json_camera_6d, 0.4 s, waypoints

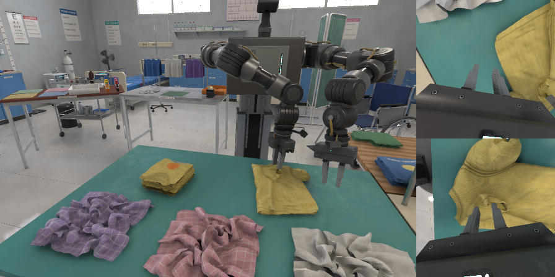R 279 103 937, -5 93 37, 30 37 -88, 27. L 398 138 748, -1 98 21, -73 -15 67, 30. Base. Camera 1277, 0 -93 -37
{"right": {"position": [0.279, 0.103, 0.937], "rotation": [0.953, -0.069, 0.296, 0.301, 0.368, -0.880], "gripper": 0.027}, "left": {"position": [0.398, 0.138, 0.748], "rotation": [-0.687, 0.142, -0.712, -0.726, -0.150, 0.671], "gripper": 0.030}, "base": [0.000, 0.000, 0.000]}

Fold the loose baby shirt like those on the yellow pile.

{"right": {"position": [0.296, 0.092, 0.935], "rotation": [0.874, -0.202, 0.442, 0.485, 0.306, -0.819], "gripper": 0.032}, "left": {"position": [0.393, 0.144, 0.747], "rotation": [-0.647, 0.139, -0.750, -0.762, -0.134, 0.633], "gripper": 0.033}, "base": [0.000, 0.000, 0.000]}
